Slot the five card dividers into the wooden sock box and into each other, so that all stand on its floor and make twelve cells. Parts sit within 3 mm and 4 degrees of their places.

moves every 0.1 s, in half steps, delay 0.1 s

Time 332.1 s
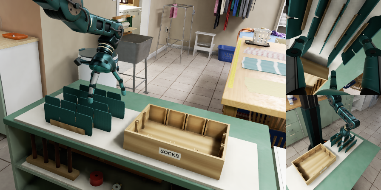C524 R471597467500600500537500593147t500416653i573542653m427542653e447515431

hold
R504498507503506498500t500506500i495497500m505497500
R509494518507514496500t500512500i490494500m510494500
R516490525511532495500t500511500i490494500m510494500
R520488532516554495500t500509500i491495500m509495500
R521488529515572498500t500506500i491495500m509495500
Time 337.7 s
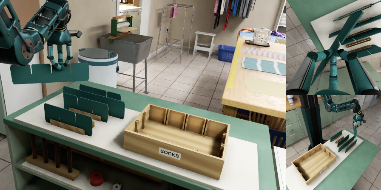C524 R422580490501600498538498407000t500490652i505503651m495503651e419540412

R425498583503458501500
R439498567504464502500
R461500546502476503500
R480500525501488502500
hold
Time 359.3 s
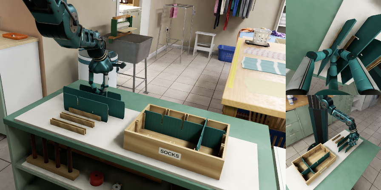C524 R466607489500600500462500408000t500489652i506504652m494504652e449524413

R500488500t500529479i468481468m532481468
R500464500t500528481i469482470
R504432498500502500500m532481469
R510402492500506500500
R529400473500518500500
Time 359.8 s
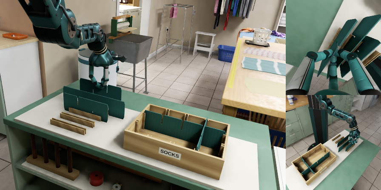C524 R467594489500600500460500408000t500490651i505503651m495503651e448528408

R556420452498532500500
R580450433498546500500
R595478423498556500500
R603496417498560500500
R605502414498562500500
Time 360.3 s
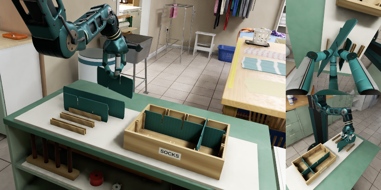C524 R487582472500600500427500432000t500490651i505503651m495503651e453533398

R603502415500560500500
R601500415500560500500
R603500413498562500500
R603502415498560498500
R603502415498560498500
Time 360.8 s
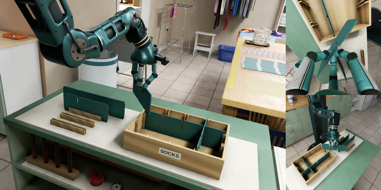C524 R514582449500600501402500481000t500490651i505503651m495503651e461535391

R601502415498560500500
R599500419498558500500
R595500423500556498500
R578502433498546498500
R555502454498532498500
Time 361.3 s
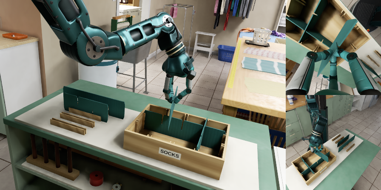C524 R539583428499600500405499531000t500490651i505503651m495503651e473531389

R529500475498518498500
hold
hold
hold
R500500500
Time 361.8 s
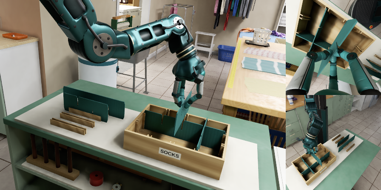C524 R542583425500600500408500538000t500490651i505503651m495503651e476530389

R502502500
R500514500502500500500
R498526500504500500500
R498532500
R500530500
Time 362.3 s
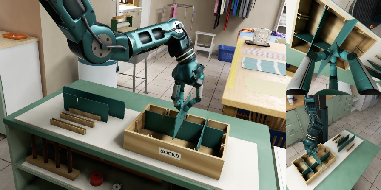C524 R542587425500600501408500538000t500490651i505503651m495503651e475530389

R500538500
R500546500
R500552500
R500552500
R500546500
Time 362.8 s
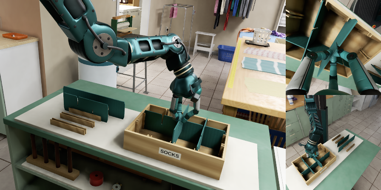C524 R542599425500600501408500538000t500490651i505503651m495503651e476529390

R500536500
R500524500
R500514500
hold
hold
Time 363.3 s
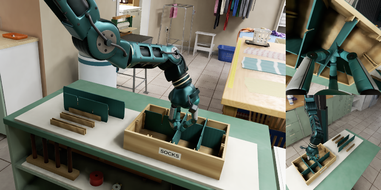C524 R542605425500600501408500538000t500490651i505503651m495503651e478528391

hold
Rt500515492i483490488m518490487
R500498500t500500501i499500500m501500500
Rt500499500i501500500m499500500
Rt500499499i501501499m499501499
Rt500499498i501501499m499501499
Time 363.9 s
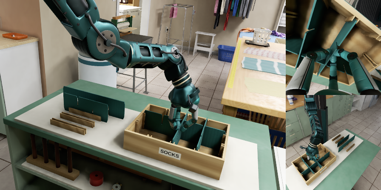C524 R542605425500600501408500538003t500487652i507504651m493504652e477528391

Rt500499499i502501499m498501499
Rt500497500i502501500m498501500
Rt500497500i502501500m498501500
R500484500t500499500i503502501m497502501
R500462500i504502501m496502501
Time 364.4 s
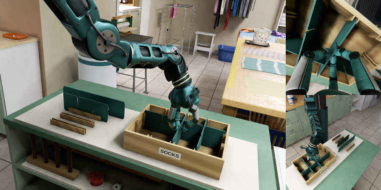C524 R542604425500600501408500538009t500483652i510506651m490506651e477528390

R494458502500496502500t500500501i504502501m496502501
R484468507498492502500
R459482517494478502500i502501501
R429492532490464502500m499501500
R401500543486452502500
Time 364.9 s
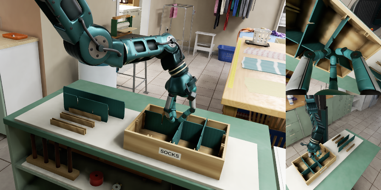C524 R534597429499600498403500524015t500483653i514508652m486508652e470532389

R388500552482444503500
R380502554482442501500
R380502554484440499500
R380502552484440499500
R380502554484440497500
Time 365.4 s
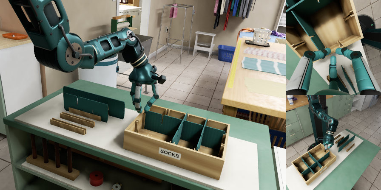C524 R504597442506598482404500471016t500483653i514508653m486508652e454537388

R378504554484440495500
R378504554486440492500
R380506552488442492500
R378506552490440492500
R384506550494442494500
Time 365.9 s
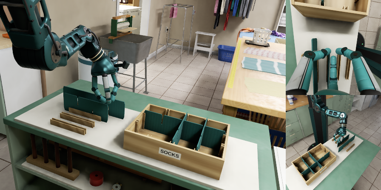C524 R472598456525594478433500425016t500483653i514508653m486508652e442538390

R389506546498446498500
R413506537500458502500
R443504526500472502500
R470504513502484502500
hold
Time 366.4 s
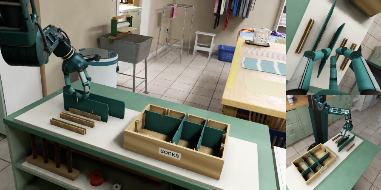C524 R452599465533594486462500407016t500483653i514508653m486508652e435537391

R500500500
hold
hold
hold
R500520502500502502500t500504500i497498500m503498500
R502540502t500505500i496497500m504498500
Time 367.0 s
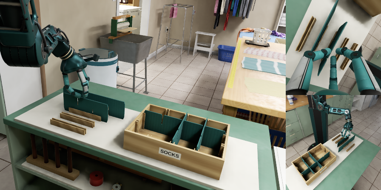C524 R452600465532594487462500407016t500484653i514508653m486508652e435537392

R502538500t500505500i495497500m504498500
R500524500t500505500i495497500m504497500
R498512500t500501500i495497500m504497500
Ri500500499m505497500
R500502498t500500499m505497500
